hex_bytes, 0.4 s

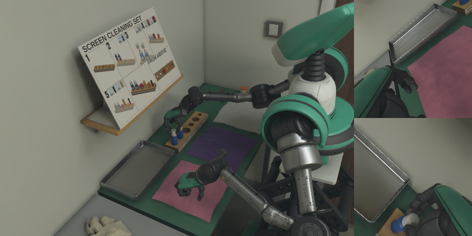R -67 929 1218, 0 100 -2, -94 1 35, 14, tips 13 31 124, 22 59 125, 4 61 125, -10 43 55, -22 42 50. L 2 943 850, 1 100 0, 87 -1 -49, 47, tips 15 -16 124, 24 -77 125, 7 -78 125, -10 -40 66, -22 -39 60. Base. Camera 1029, -3 57 82, 100 5 0

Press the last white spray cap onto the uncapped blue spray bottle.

7FA800849800800800FFF800800800800800800800800800800800800800800800800800800800800800836800800800800800800800800800800800800800800800800800800
